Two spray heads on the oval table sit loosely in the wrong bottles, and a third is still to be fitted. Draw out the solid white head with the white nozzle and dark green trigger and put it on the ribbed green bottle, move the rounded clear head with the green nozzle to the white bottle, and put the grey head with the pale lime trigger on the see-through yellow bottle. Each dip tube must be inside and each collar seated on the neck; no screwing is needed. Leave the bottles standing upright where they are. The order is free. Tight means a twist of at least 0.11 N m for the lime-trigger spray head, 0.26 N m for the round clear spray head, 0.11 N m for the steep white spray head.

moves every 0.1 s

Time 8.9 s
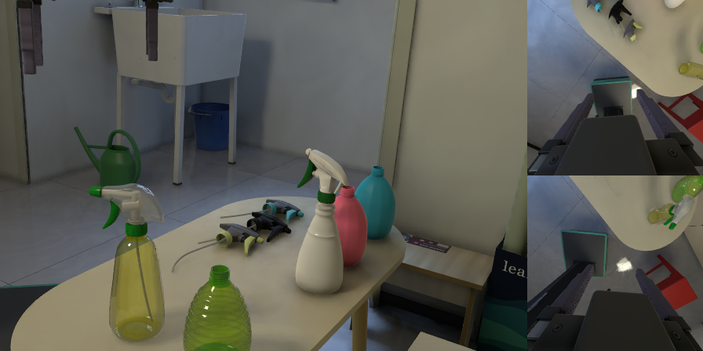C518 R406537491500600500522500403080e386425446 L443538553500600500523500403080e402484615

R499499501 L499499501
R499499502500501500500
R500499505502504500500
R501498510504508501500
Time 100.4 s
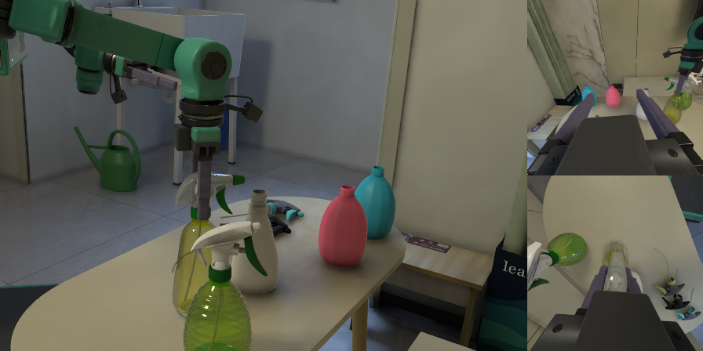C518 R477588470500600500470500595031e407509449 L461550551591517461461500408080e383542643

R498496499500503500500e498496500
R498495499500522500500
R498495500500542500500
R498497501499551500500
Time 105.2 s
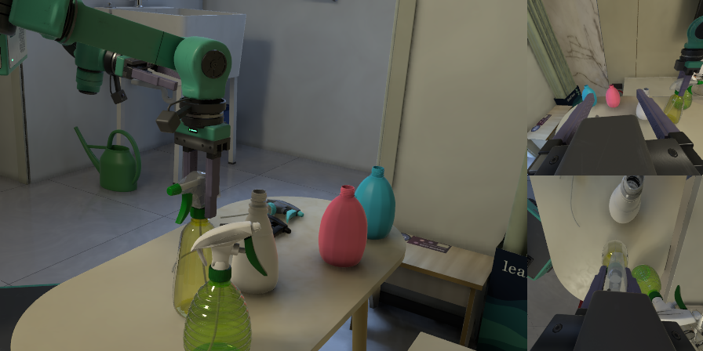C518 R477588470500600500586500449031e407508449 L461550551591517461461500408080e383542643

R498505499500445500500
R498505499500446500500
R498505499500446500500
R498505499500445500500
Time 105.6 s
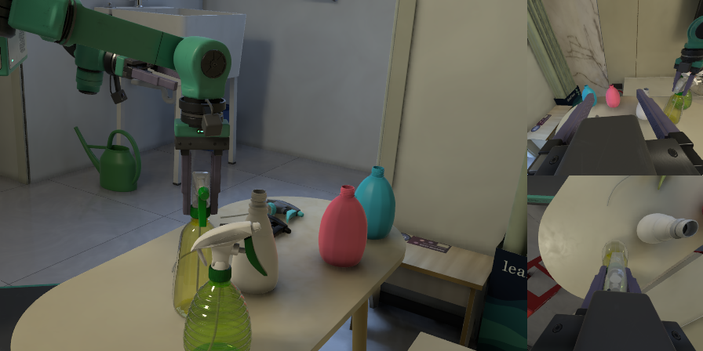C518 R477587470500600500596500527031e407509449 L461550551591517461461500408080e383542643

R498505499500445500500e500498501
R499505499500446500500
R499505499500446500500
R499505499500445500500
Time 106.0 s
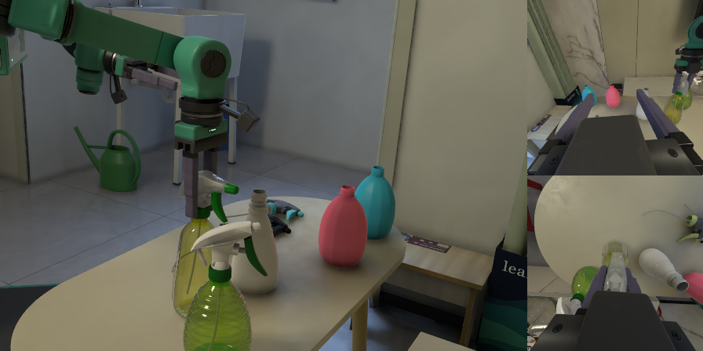C518 R476587470500600500555500583031e407508449 L461550551591517461461500408080e383542643

R499505499500445500500
R499505499500446500500
R498505499500449500500e500499501
R498505499500468500500
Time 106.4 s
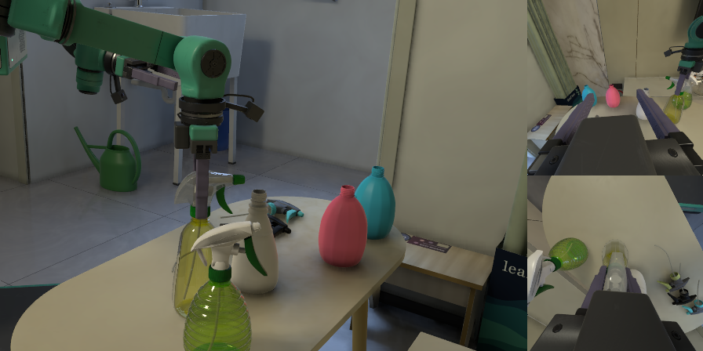C518 R476587469500600500474500597031e407508449 L461550551591517461461500408080e383542643

R498505500500488500500
hold
hold
R499500499
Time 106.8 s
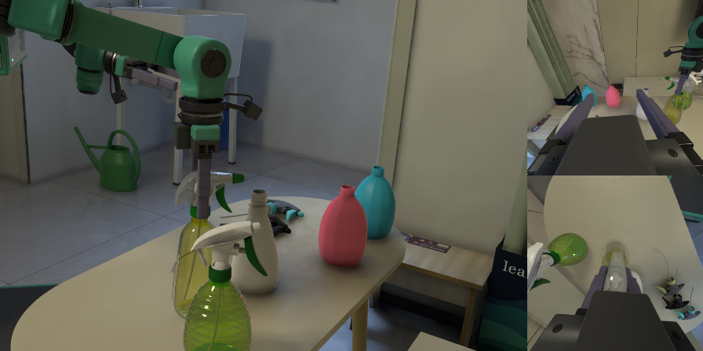C518 R476587469500600500470500595031e407508449 L461550551591517461461500408080e383542643

R498495499500503500500
R499495500500522500500
R499496501500542500500
R499498501499551500500
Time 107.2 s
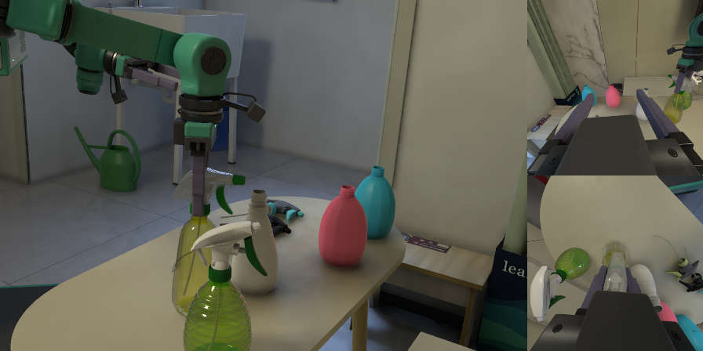C518 R476586469500600500513500599031e406508449 L461550551591517461461500408080e383542643

R499499501499553500500
R499499501500553500500e501497502
R499498501500553500500
R499498501500553500500
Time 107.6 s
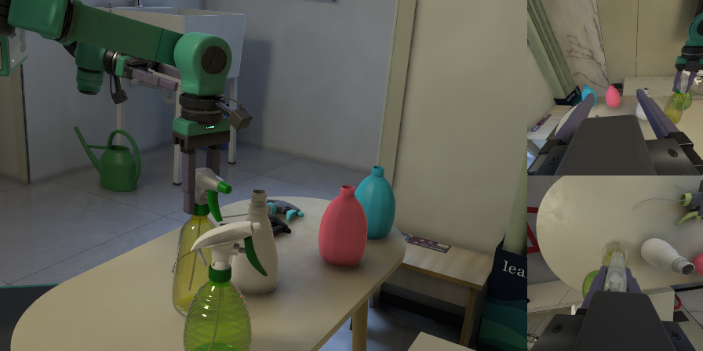C518 R476586469500600500581500559031e407508449 L462550551591517461461500408080e383542643

R499499500500553500500
R499499500500553500500
R499499501500553500500
R499499501500553500500e502497502
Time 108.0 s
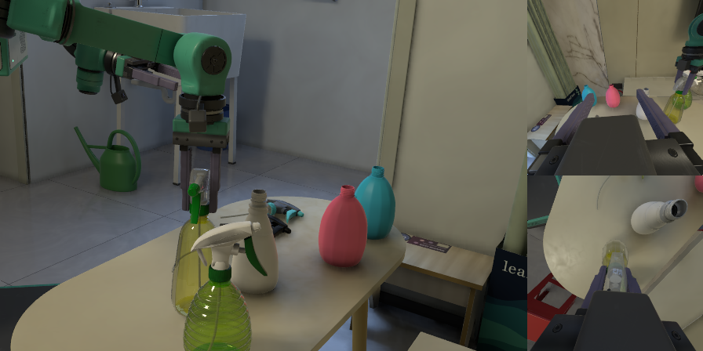C518 R476586469500600500598500483031e406509449 L462550551591517461461500408080e383542643

R499499501500553500500
R500498501500553500500
R499499500500553500500
R499499500500553500500
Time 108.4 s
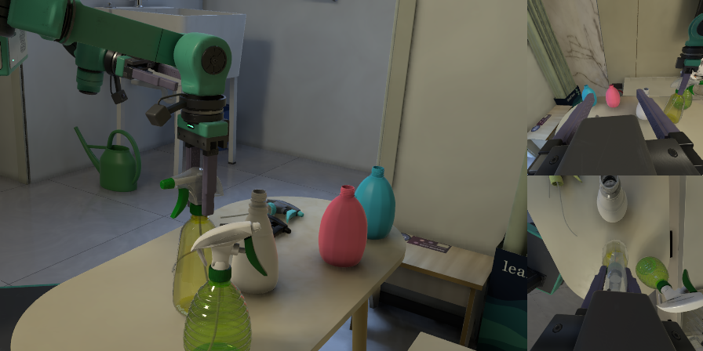C518 R477586469500600500555500417031e407508449 L462550551591517461461500408080e383542643

R499499500500553500500
R499499500500553500500e502498502
R499499500500553500500
R499498501500553500500
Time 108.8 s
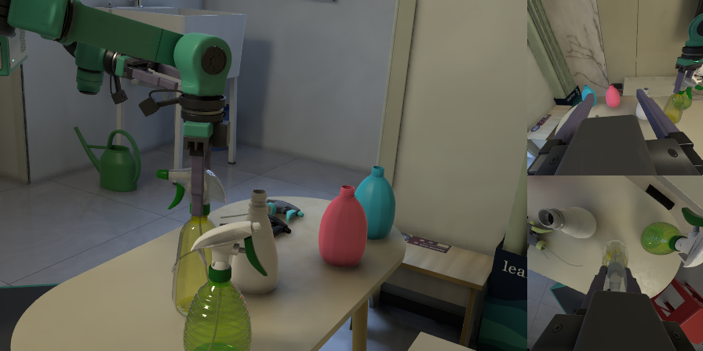C518 R477586469500600500478500402031e407508449 L462550551591517461461500408080e383542643

R499499500500553500500
R499499500500553500500
R499499500500553500500e500498501
R499498500500553500500
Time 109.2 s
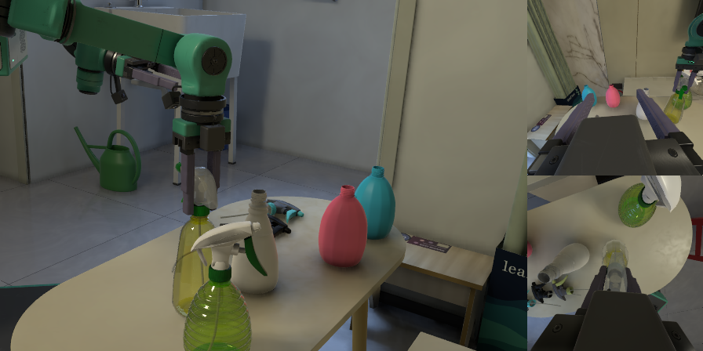C518 R477586469500600500414500449031e407508449 L462550551591517461461500408080e383542643

R499498501500553500500
R499499501500553500500
R499499501500553499500e500497501
R499499500500553499500
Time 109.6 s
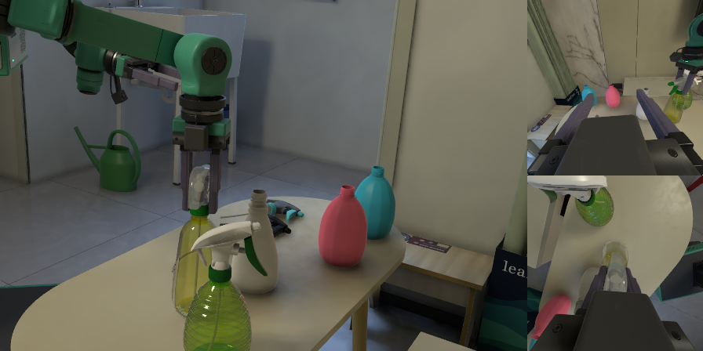C518 R477586469500600500404500527031e407508449 L462550551591517461461500408080e383542643

R499499500500550500500
R498504500500531500500
R499508501500507500500
R499506501500479500500
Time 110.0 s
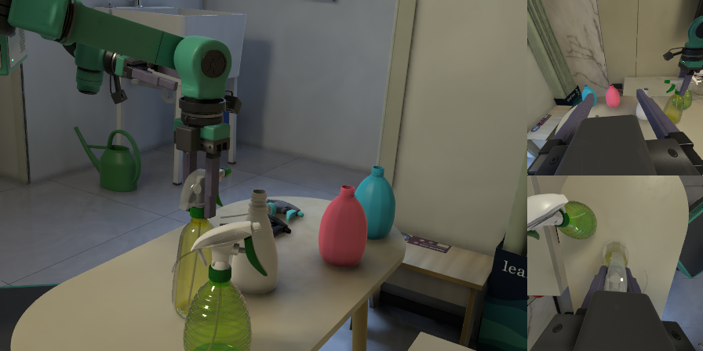C518 R476587469500600500419500559031e407508449 L461550551591517461461500408080e383542643

R499505501500457500500
R499505500500448500500
R499505499500446500500e500499501
R498505499500445500500e501498501
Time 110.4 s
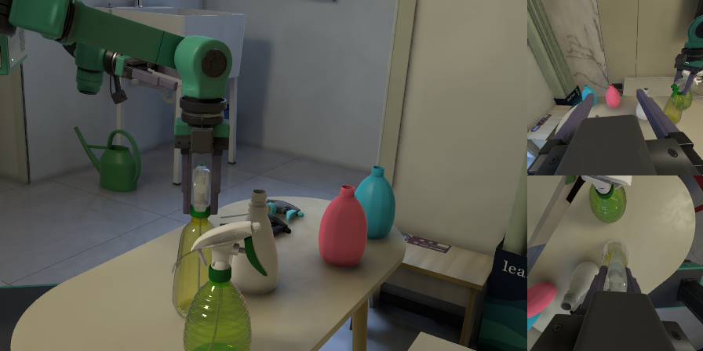C518 R477587469500600500402500482031e407508449 L461550551591517461461500408080e383542643

R499505500500445500500
R499505500500446500500
R498505499500446500500
R498505499500445500500
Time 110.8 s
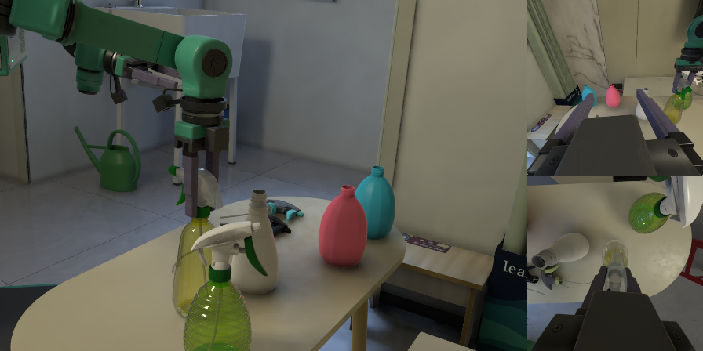C518 R477587469500600500445500417031e407508449 L461550551591517461461500408080e383542643

R499505499500445500500
R499505500500446500500e502498502
R498505500500446500500
R498505499500445500500
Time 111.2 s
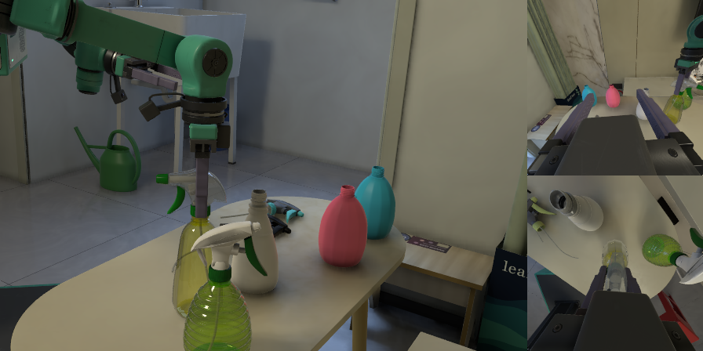C518 R477587470500600500522500403031e408508449 L461550551591517461461500408080e383542643

R498505499500445500500
R498505499500446500500
R498505500500446500500
R498505499500445500500e501499501
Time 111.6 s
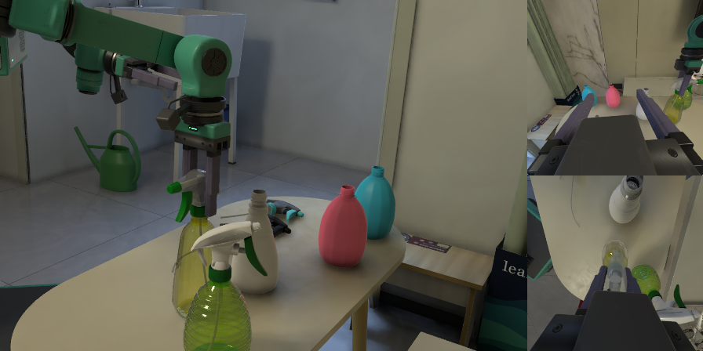C518 R477587470500600500586500449031e407509449 L461550551591517461461500408080e383542643

R498505499500445500500e501497501
R498505499500446500500
R498505499500446500500
R498505499500445500500
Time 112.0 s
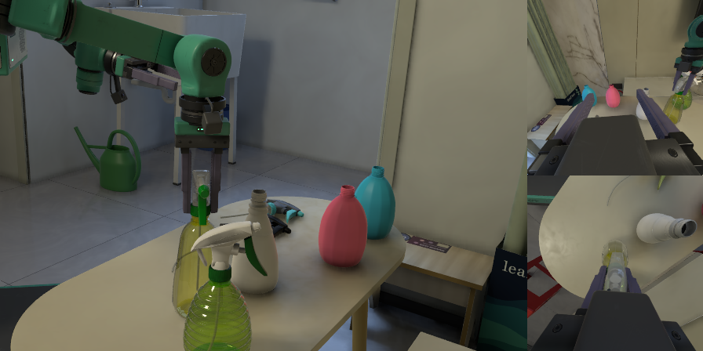C518 R477587470500600500599500517031e407508449 L461550551591517461461500408080e383542643

R498505499500445500500
R499505499500446500500
R498505499500446500500
R499505499500445500500e500499501
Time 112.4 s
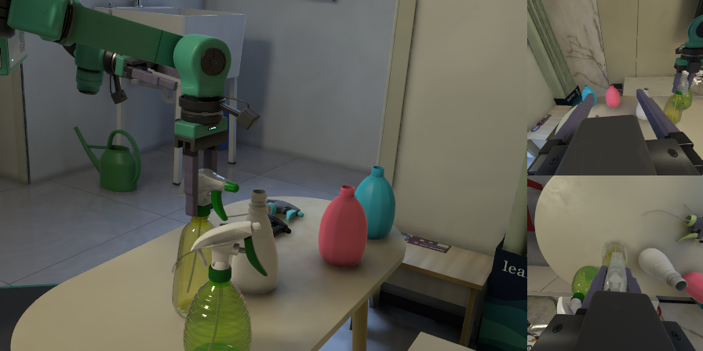C518 R476587470500600500547500589031e407509449 L461550551591517461461500408080e383542643

R498505498500445500500e501497501
R498505498500446500500
R499505499500450500500
R499505499499468500500
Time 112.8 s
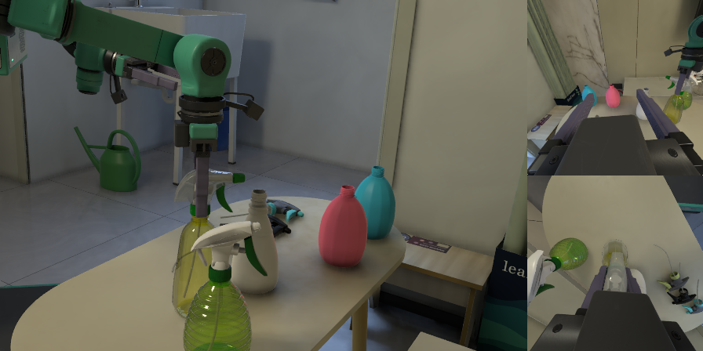C518 R476587470500600500475500597031e407508449 L461550551591517461461500408080e383542643

R499505499500488500500
R498505499500497500500
hold
hold
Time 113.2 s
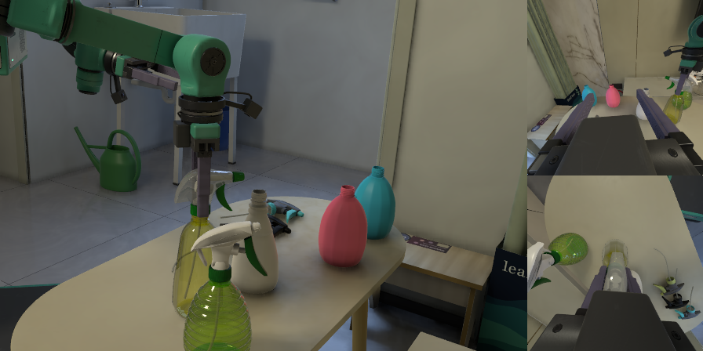C518 R477587470501600500470500595031e407508449 L461550551591517461461500408080e383542643

R499496500
R501485501
R502470502
R502459503
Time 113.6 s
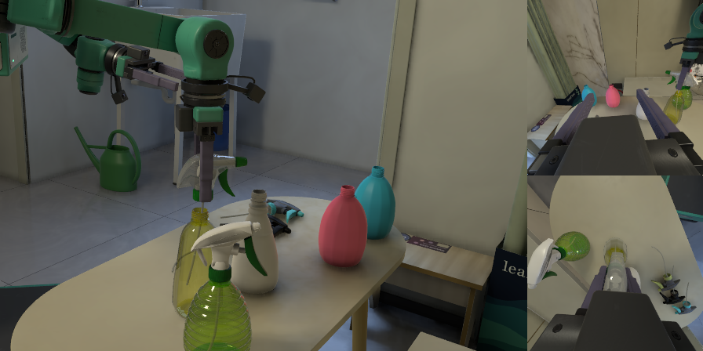C518 R477578470501600500470500595031e406507448 L462550551591517461461500408080e383542643

R503454503
R505453503
R506456503
R507458503e510484509
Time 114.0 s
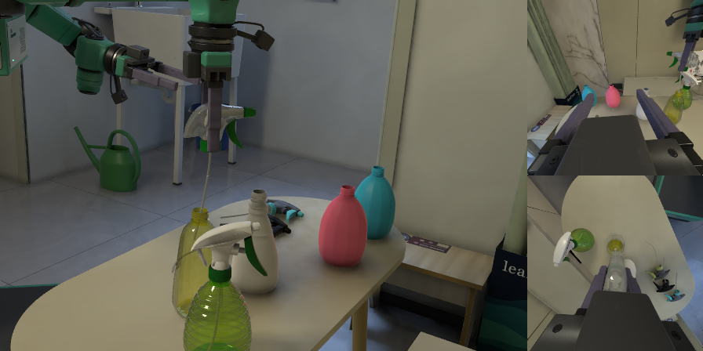C518 R480561471501600500470500595031e407504450 L462550551591517461461500408080e383542643

R507460503
R505463503
R502471502
R500480501
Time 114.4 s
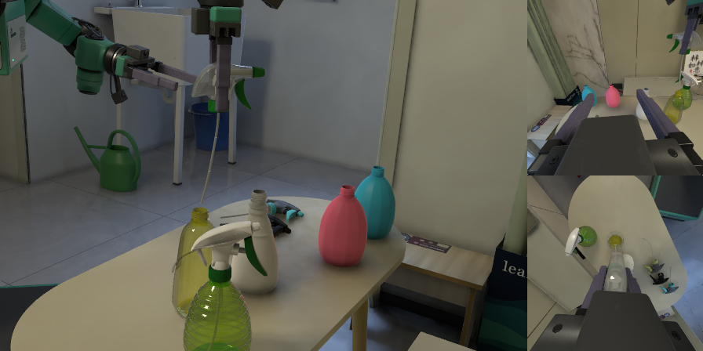C518 R482544472500600500470500595031e411498453 L462550551591517461461500408080e383542643

R499489500
hold
hold
hold
R505499507500502500500
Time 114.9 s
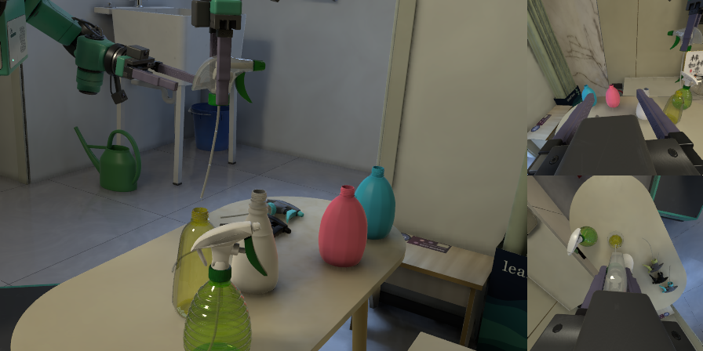C518 R482543471500600500470500595031e411497453 L462550551591517461461500408080e383542643

R512500515500503500500
R520500523500505500500
R526500529500507500500
R529500533500508499500e527491537
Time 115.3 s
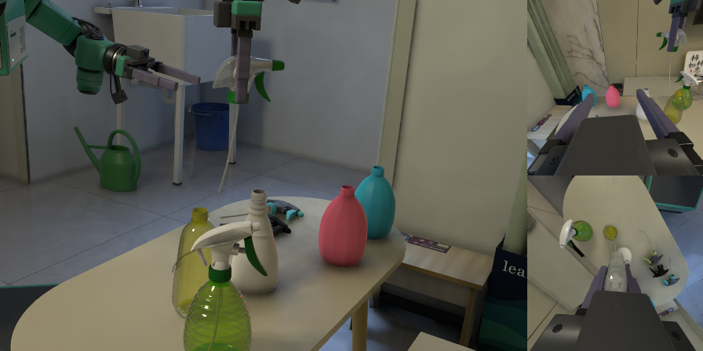C518 R491543480499600500477499597031e420494463 L462550551591517461461500408080e383542643

R529501533499508499500e526493543
R526500529500507499500
R522500524500506499500
R515499517500504499500
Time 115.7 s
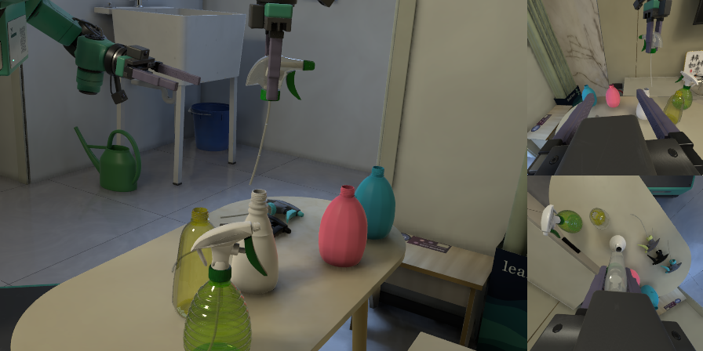C518 R503544493499600500488500599031e430493481 L462550551591517461461500408080e383542643

R509499511500503499500
R504499506
hold
hold
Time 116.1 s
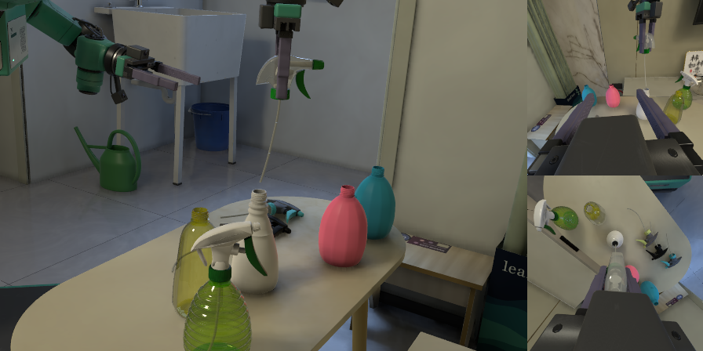C518 R506544496500600500490500600031e432494488 L461550551591517461461500408080e383542643

hold
hold
hold
R497499500
hold
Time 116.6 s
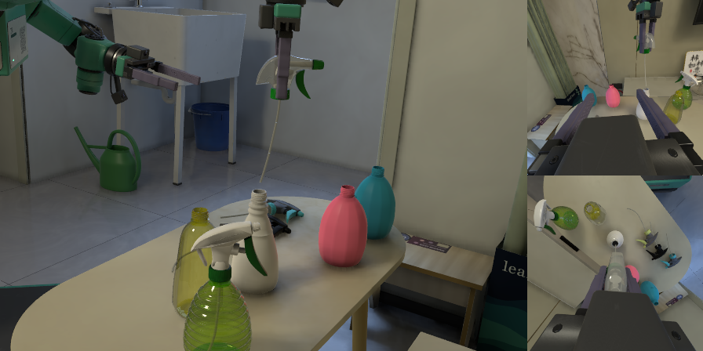C518 R506544496500600500490500600031e432494487 L462550551591517461461500408080e383542643

hold
R498499500
hold
R498500500
R497506500
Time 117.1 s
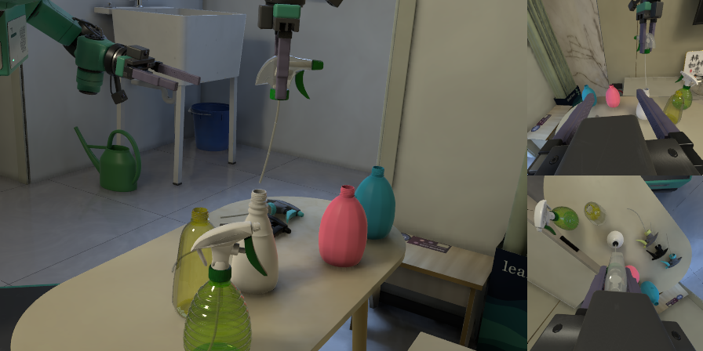C518 R506544496500600500490500600031e432494487 L462550551591517461461500408080e383542643

R497512500
R496516500500500499500
R495518500
R494523499
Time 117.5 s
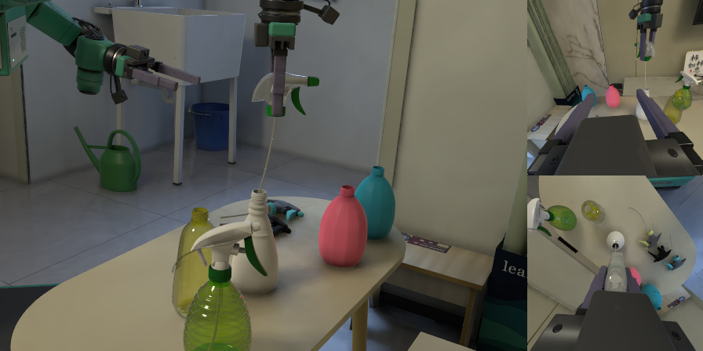C518 R504552496501600500490500600031e431496481 L461550551590517461461500408080e383542643

R492529499e498507488
R492532500
R492533499
R493532499500500497500
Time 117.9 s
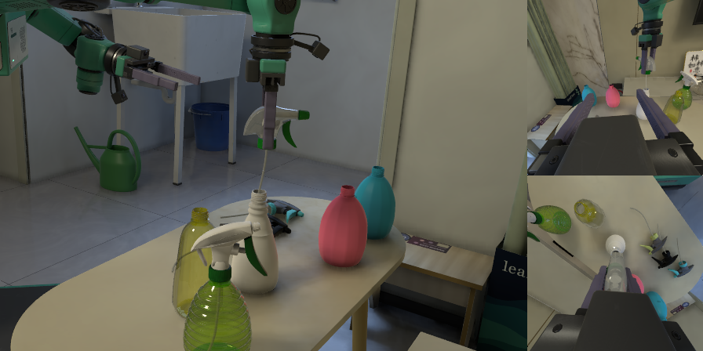C518 R502567495501600500491500600031e429500476 L462550551590517461461500408080e383542643

R493530499500500494500
R493526499501500490500
R494522499502500486500e482505471
R495518500502500485500e481503474
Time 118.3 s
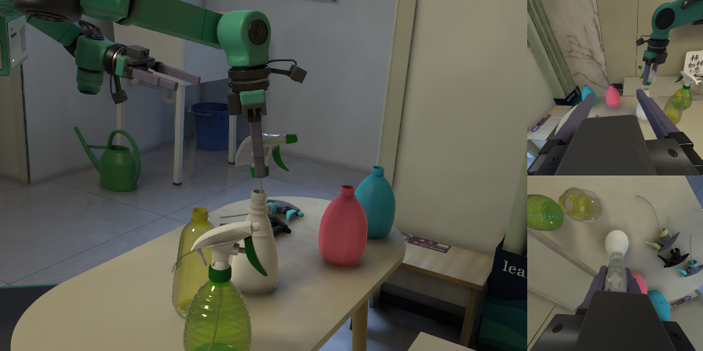C518 R499579495518598501491501600031e423503464 L461550551590517461461500408080e383542643

R495515501502499487500e485507480
R496512501502499490500
R498509501501500493500
hold
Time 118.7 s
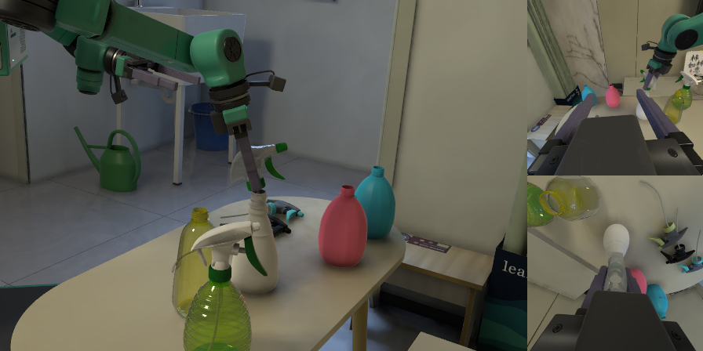C518 R498584495531595503490500600031e417506457 L461550551590517461461500408080e383542643

R499500500500500499500
hold
hold
hold
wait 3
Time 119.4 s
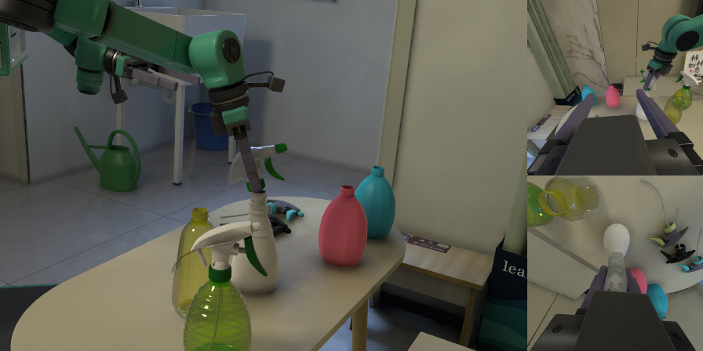C518 R498584495531595503490500600031e417506457 L462550551591517461461500408080e383542643

hold
R500500501
R500502501
R502502501
R503500501
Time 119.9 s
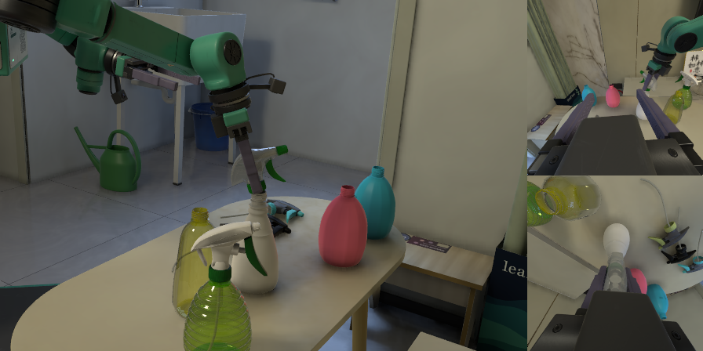C518 R499585495531595503490500600031e418507458 L461550551591517461461500408080e383542643

R503499501
R503500501
R502501501500500503500
R500501500500500506500
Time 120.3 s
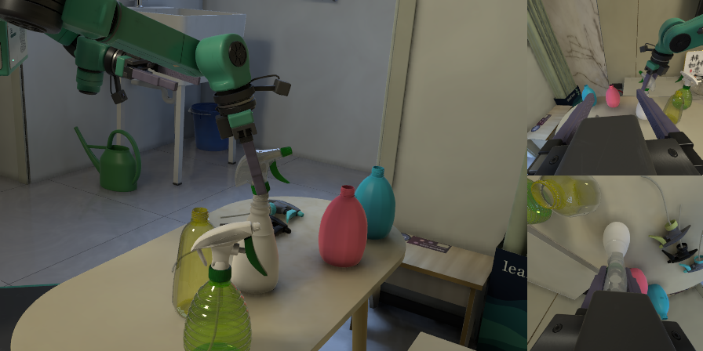C518 R501585495529596503490500600031e420507460 L461550551591517461461500408080e383542643

R499500500499500510500
R499500500498500514500
R499500501497500515500
R498500501498500514500
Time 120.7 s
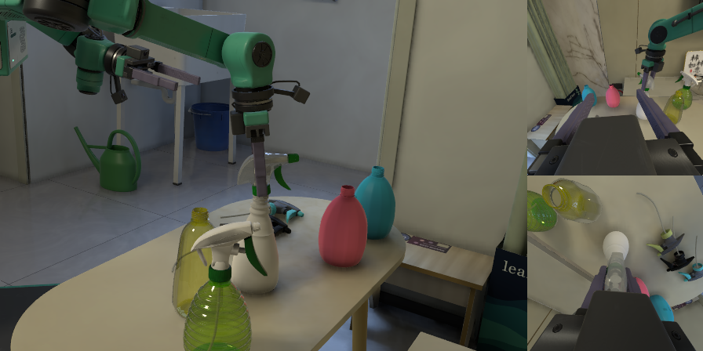C518 R501586495510599501490500600031e427507469 L462550551591517461461500408080e383542643

R497500501499500510500
R496500501499500505500
R498501500
R499502500
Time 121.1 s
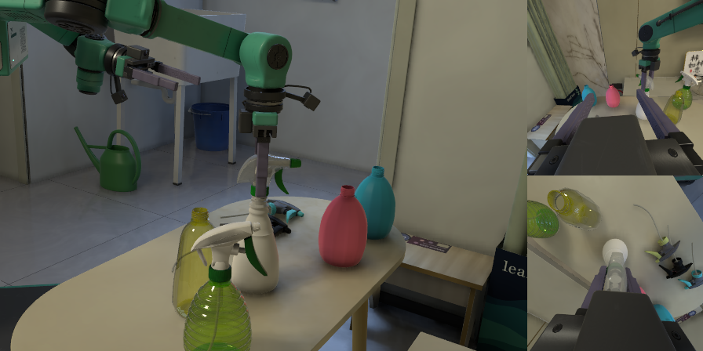C518 R500587495500600500490500600031e430508475 L461550551591517461461500408080e383542643

hold
R499502499
hold
hold
R499501500500495500500
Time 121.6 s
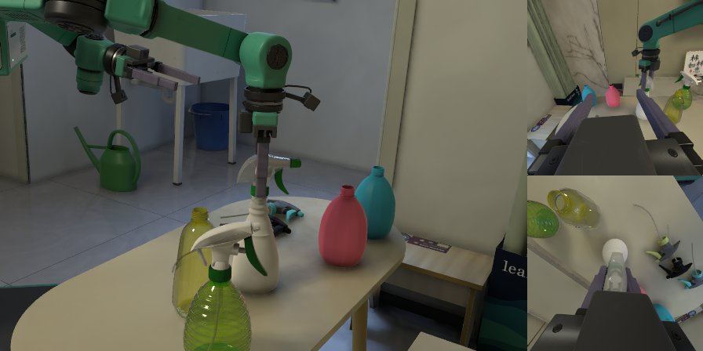C518 R500587495500600500490500600031e430508475 L461550551591517461461500408080e383542643

R499501500500490500500
R499503499499492500500
R499505499499501500500
R499505499500522500500e502499504
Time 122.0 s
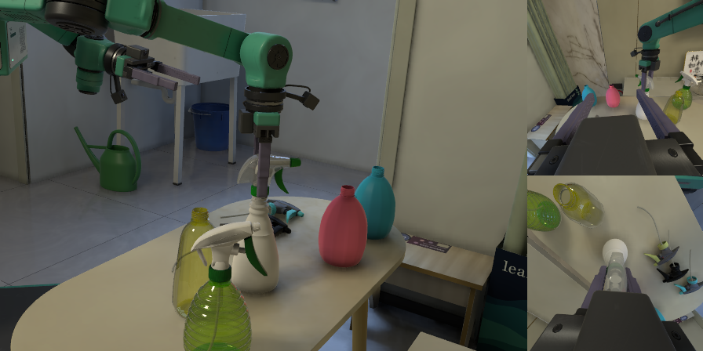C518 R500587496500600500481500598031e430508475 L461550551591517461461500408080e383542643

R499505499500542500500e502497504
R499505499500551500500e502498503
R499505499500553500500
R499505499500553500500
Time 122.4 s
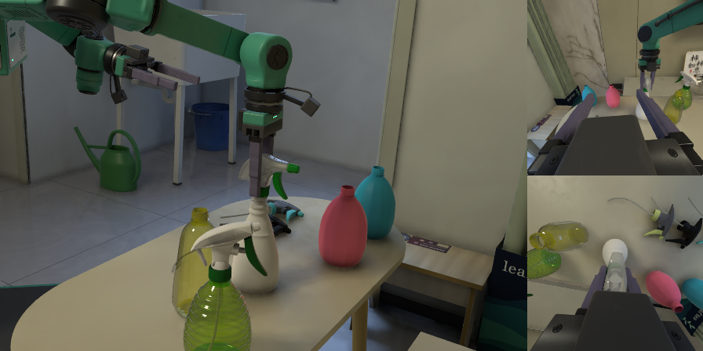C518 R500587496500600500550500586031e431507476 L461550551591517461461500408080e383542643

R499505499500553500500
R499505499500554500500e503499504
R499505499500554500500e503497505
R499505499500553500500e503499504
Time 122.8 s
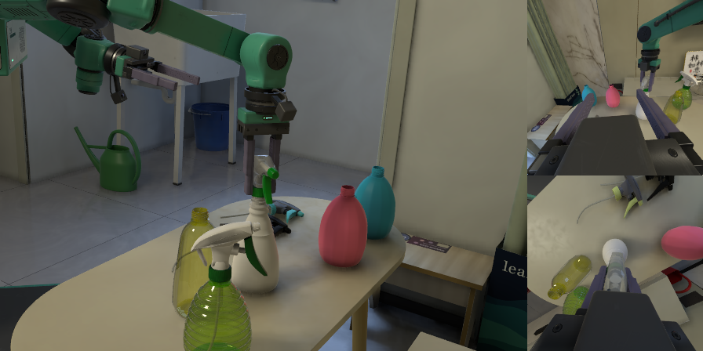C518 R500587496500600500594500533031e431506477 L461550551591517461461500408080e383542643

R499505499500553500500e502500503
R498505499500554500500e502499503
R498505499500554500500e500504499
R499505499500553500500
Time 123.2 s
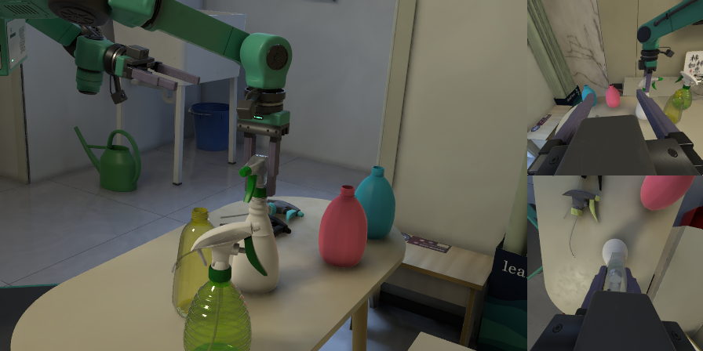C518 R500587496501600500584499446031e431505477 L461550551591517461461500408080e383542643

R499505499500553500500
R499505499500554500500
R498505499500554500500
R498505499500553500500
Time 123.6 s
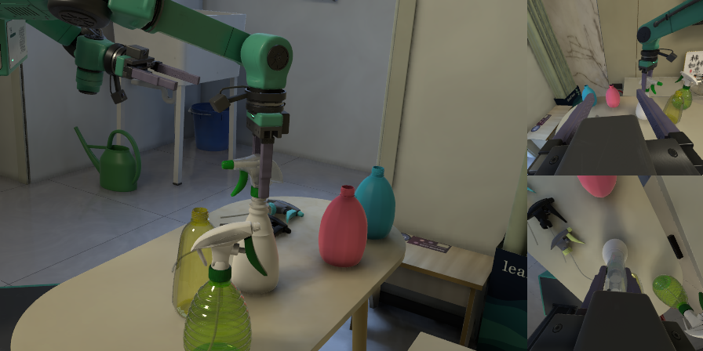C518 R500587496500600500520500402031e431505477 L461550551591517461461500408080e383542643

R499505499500553500500
R499505499500553500500
R498505499500553500500
R498505499500554500500
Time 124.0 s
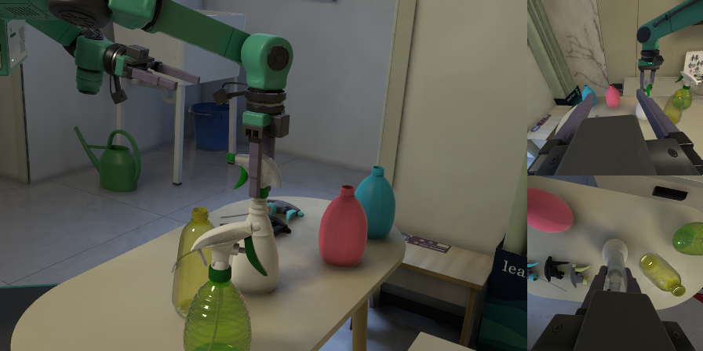C518 R500587495500600500453500412031e431505478 L461550551591517461461500408080e383542643

R499505499500554500500
R499505499500553500500
R498505499500553500500
R498505499500554500500
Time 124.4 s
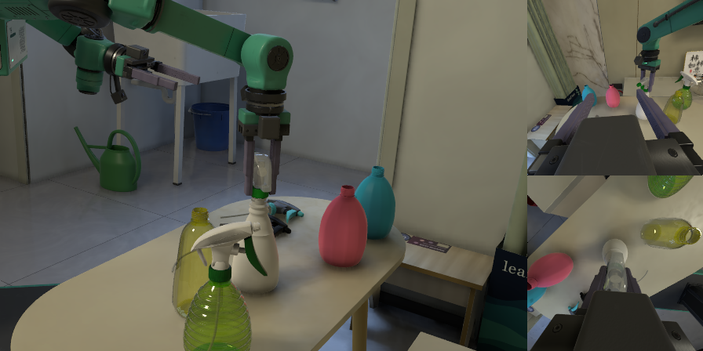C518 R500587495500600500401500483031e431505478 L461550551591517461461500408080e383542643

R499505499500554500500
R499505500500553500500
R498505500500549500500
R498505499500531500500
